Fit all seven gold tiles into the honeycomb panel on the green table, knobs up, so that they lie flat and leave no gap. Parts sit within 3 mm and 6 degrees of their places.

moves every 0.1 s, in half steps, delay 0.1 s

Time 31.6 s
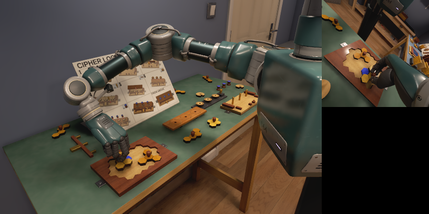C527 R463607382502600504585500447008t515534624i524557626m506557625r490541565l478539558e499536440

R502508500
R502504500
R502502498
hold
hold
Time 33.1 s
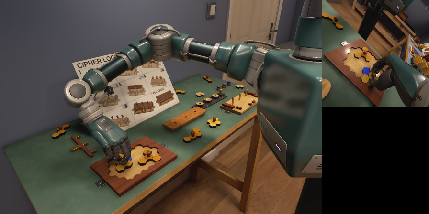C527 R463609382502600504585500447025t514526625i524566626m506566625r490541565l478539559e499537440

hold
hold
R502496498
R502482498
R500464498500502502500
R490440501498514502500
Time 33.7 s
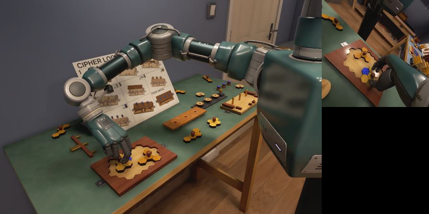C527 R463607382502600504585500447028t515525625i524568626m506569625r490541566l478539559e499536440

R477426506498530500500e513470511
R461438512500548500500e514486518
R450460515502562500500e516504524
R444480518500572500500
R444490518500574500500
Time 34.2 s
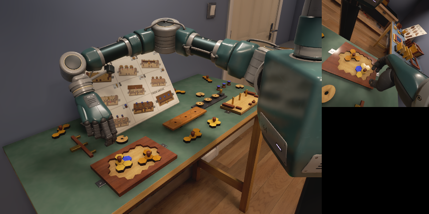C527 R454592385503600502557500418028t515525625i524568626m506569625r490541566l478539559e503532445

R444496518500572500500e518502522
R444500516500572502500e516506522
R444500516500572502500e518506522
R446500519502574502500
R446498519502574502500
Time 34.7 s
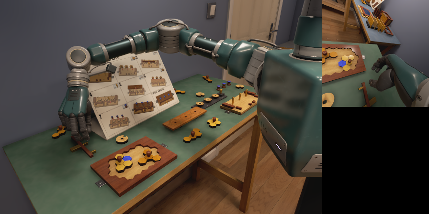C527 R438592391503600500492500400028t515525625i524568626m506569625r490541566l478539559e508533451

R446498519500572502500
R446500519500572502500e504474496
R446500519502572502500e499466488
R448498519502572502500e495474485
R448500521502574500500e490486483
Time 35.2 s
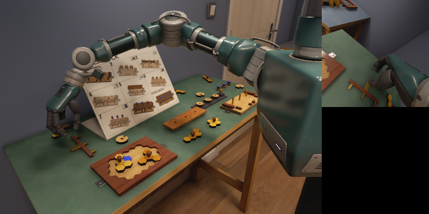C527 R422592397502600498431500428028t515525625i524568626m506569625r490541566l478539559e510527451

R447500523502574500500e484492478
R447498523504572502500e479496474
R449498525504572502500e475504471
R451500527504574500500e471512467
R454500534504574500500e466510458
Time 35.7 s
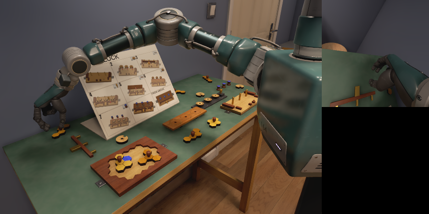C527 R408592404500600498401500489028t515525625i524568626m506569625r490541566l478539559e506525446

R456500540504572500500e464516454
R461500546504572500500
R468504555502570500500
R477508566504566500500
R486518575504560498500e475540467
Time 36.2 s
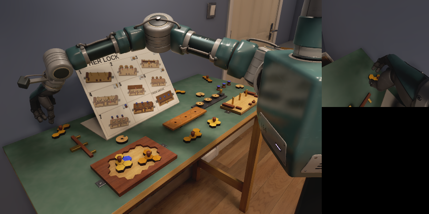C527 R397592417499600499415500553028t515525625i524568626m506569625r490541566l478539559e498528435

R497530570502548498500
R504542557502534500500
R507536533502518500500
R505526511502506500500
R504514500
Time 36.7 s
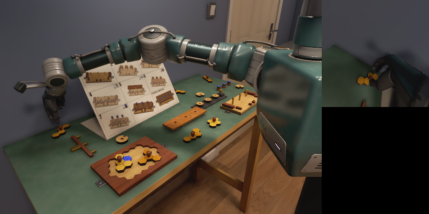C527 R396601432500600500437500577028t515525625i524568626m506569625r490541566l478539559e494537431

R502504498
hold
hold
hold
R510510501t500506500i499493500m500495500
R514522505
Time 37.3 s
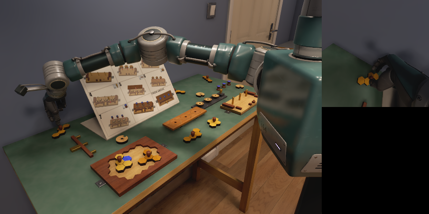C527 R396603432500600500437500577028t515525625i524568626m506568625r490541566l478539559e494538430

R511530507t500506500i500493499
R508530503t500505500i500493499m500495500
R504522498t500505500i500494500m500495500
R504512496t500505500m500495500
Rt499500500i500497500m500495500
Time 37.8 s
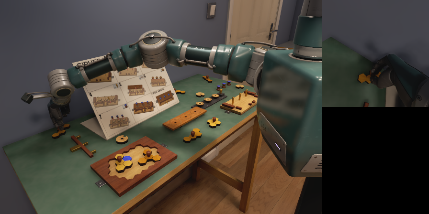C527 R397610434500600500437500577010t515534625i524557626m506560625r490541566l478539559e494541432

R504500498t500501500m501500500
Rt500502499m500500499r500500499
Rl501500499
Rt500503499
Rr500500499
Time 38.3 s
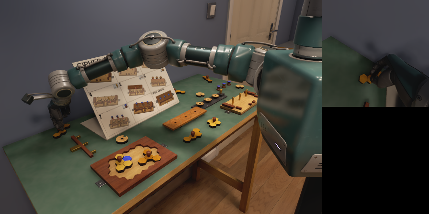C527 R398610434500600500437500577008t515535624i524555626m506559625r490541565l479539559e494541433

R502490498
R502482498l500500499
R502472498e498490496
R502470498e499486494
R502476496
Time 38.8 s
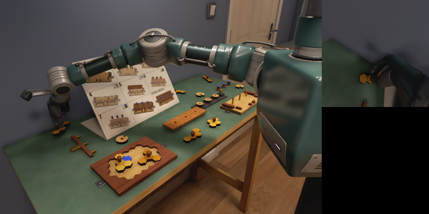C527 R398606434500600500437500577008t515535624i524555626m506560625r490541564l479539558e495539433

R504486496
R502492498
hold
hold
hold
R503482494
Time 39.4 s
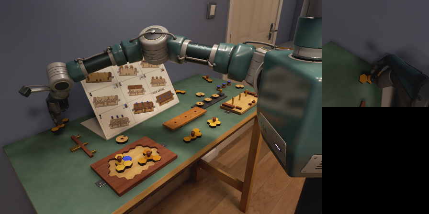C527 R398604434500600500437500577008t515535624i524555626m506560625r490541564l479539558e495537433

R504466484
R509450455500502500500
R518446423500504500500
R534456399500506500500e500460478
R555474393500508500500e502460482
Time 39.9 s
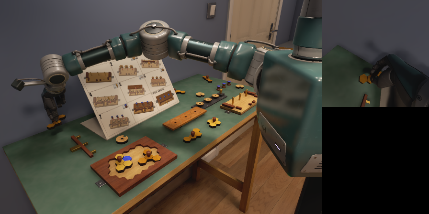C527 R399595425500600500438500578008t515535624i524555626m506560625r490541564l479539558e495532431

R576488401500510500500e509464495
R593496417498512500500e514466505
R606500430498512500500
R615500439500512498500
R620500448500512498500e517476514
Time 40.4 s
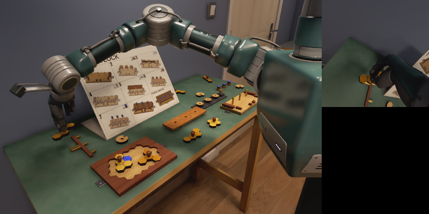C527 R419592400498600500445499584008t515535624i524555626m506560625r490541564l479539558e498521430

R621500454498514498500e517476512
R623500458498514498500e515480512
R623502460500514498500e510484505
R622508464500514498500e504490498
R618514466500512498500e501492494
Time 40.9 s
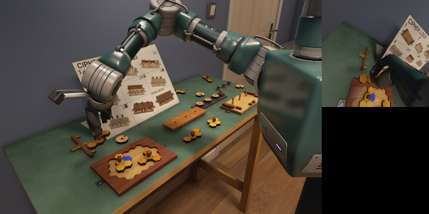C527 R451592388497600500455498589008t515535624i524555626m506560625r490541564l479539558e502515433

R601526472500510498500e493502489
R578536480500508498500e487510487
R546536487498506498500
R521526492
R508516497
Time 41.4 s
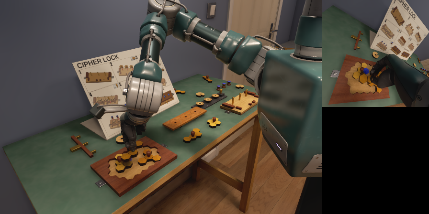C527 R474599382497600500463499593008t515535624i524555626m506560625r490541564l479539558e501515430

hold
hold
hold
hold
R500506496502500500500
R500514496504502502500
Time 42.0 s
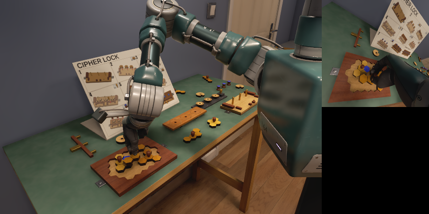C527 R475601382498600500463499593008t515535624i524555626m506560625r490541564l479539558e500516430

R502522496
R502524496
R502516498
hold
hold
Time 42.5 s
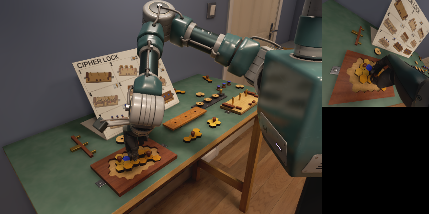C527 R474606381497600501464497593008t515535624i524555626m506560625r490541564l479539558e498519428

R502500498
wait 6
R502502498
R502504498
R502504498
R502502498
hold
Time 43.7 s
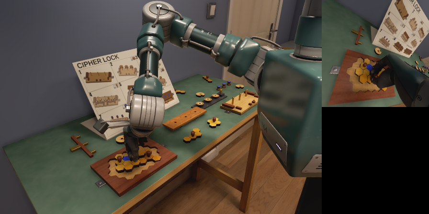C527 R475607381497600501464498593008t515535624i524555626m506560625r490541564l479539558e497520428

R502500498
R502502496
R502504496
R502506498
R502508500500502500500
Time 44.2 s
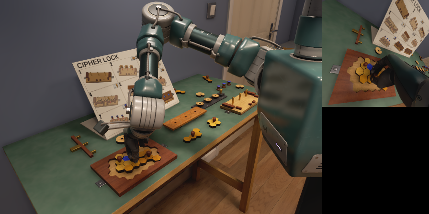C527 R475608381497600501464497593008t515535624i524555626m506560625r490541564l479539558e497520427

R500506500
R500504498500502502500
hold
R502500498500500500500
hold
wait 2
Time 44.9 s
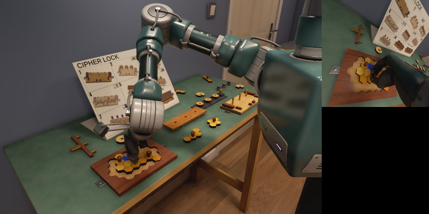C527 R474609381496600501465498594008t515535624i524555626m506560625r490541564l479539558e496521427

hold
R502500498
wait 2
Rt500501500
Rt500499500m500499500
Ri500501500m500501500
Rt500498500i500502500m500502500
R502500498t500498500i500503500m500503500
Rt500497500i500504500m500504500
Rt500492500i500511500m500509500r500500501l500500501
Rm500507500
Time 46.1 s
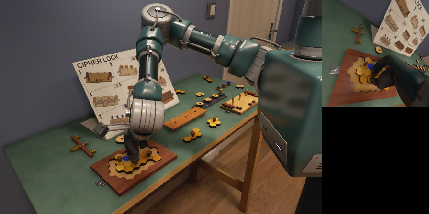C527 R474610381497600501465498594015t515532624i524559626m506563625r490541564l479539558e496522427

Rm500503500
Rr500500501l500500501
hold
hold
R502490498
R502476498500500498500
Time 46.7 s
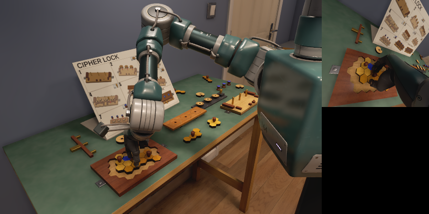C527 R474609381497600501465498594028t515525624i524568626m506568625r490540566l479539559e496522427

R500456498498500498500
R500436498498500498500e523462514
R502438498498500496500e523462510
R502456498
R500476498500500498500
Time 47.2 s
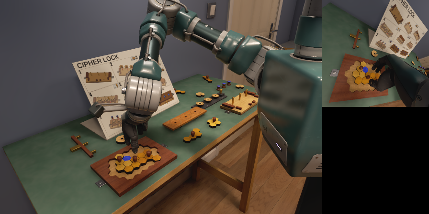C527 R475596382499600500465500594028t515525624i524568626m506568625r490540566l479539559e501514430

R500488498
hold
hold
hold
B497499500
B488497500
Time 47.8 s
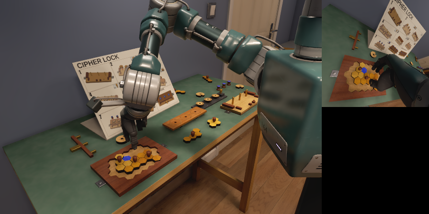C527 R475594382500600500465500594028t515525624i524568626m506568625r490540566l479539559e502513431

R502498498 B476494501
B463491502
R508496499 B452488502
B444486502
B440485502
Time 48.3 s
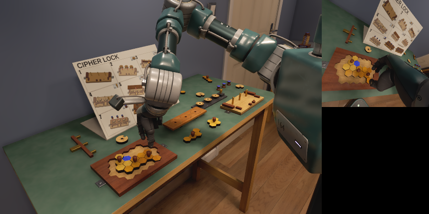C527 R489594384500600500464500593028t515525624i524568626m506568625r490540566l479539559e517512434

B439485503
B440486503
B443487503
B449488502
B458489502
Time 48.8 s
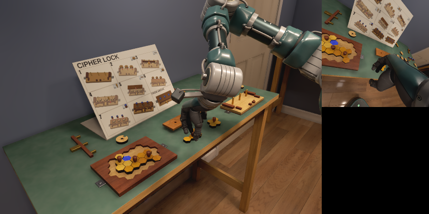C527 R522594390500600500464500593028t515525624i524568626m506568625r490540566l479539559e548513440

B469492501
B482495501
B494499500
hold
hold
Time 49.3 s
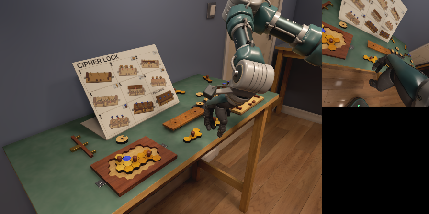C527 R537594393499600500463500593028t515525624i524568626m506568625r490540566l479539559e563513443

hold
hold
hold
hold
hold
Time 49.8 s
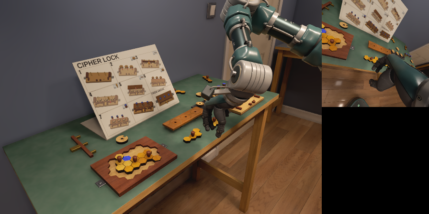C527 R536594393500600500463500593028t515525624i524568626m506568625r490540566l479539559e562513443

R502498500
R499494508500492500500
R496488522500484500500
R491488547500468500500
R489490567498452500500
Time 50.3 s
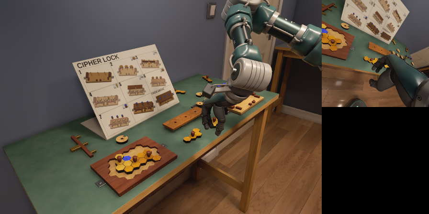C527 R535593395500600500458500591028t515525624i524568626m506568625r490540566l479539559e565512446

R490494577498442502500e581516613
R494498578500438502500e594540620
R499498574500434502500e608570622
R503500571500430502500e625594617
R509498569500430502500e639594598
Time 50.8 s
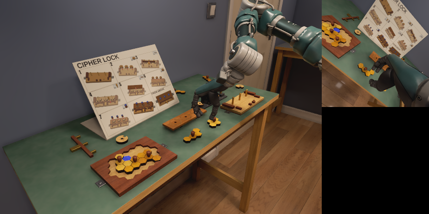C527 R533592414500600500422500562028t515525624i524568626m506568625r490540566l479539559e587521476

R515498566500428502500
R522498557500426502500
R529502551500426502500
R534508546500426504500
R538516540500428504500
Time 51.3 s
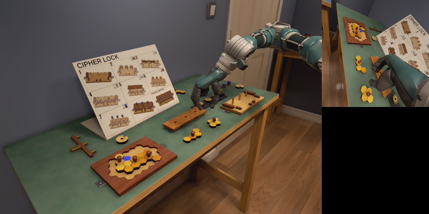C527 R537592434501600500400501494028t515525624i524568626m506568625r490540566l479539559e623545493

R539530530500440502500
R532540517502454502500
R521538508502474500500
R510528503500488500500
R504516498500496500500
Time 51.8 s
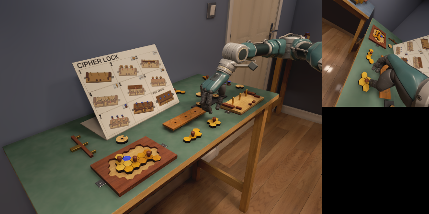C527 R546600442500600500414500448028t515525624i524568626m506568625r490540566l479539559e639556493

R502506498
hold
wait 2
R502500496
R502502498t500503500i500496500m500498501
R508512503t500506500i500494500m500496501
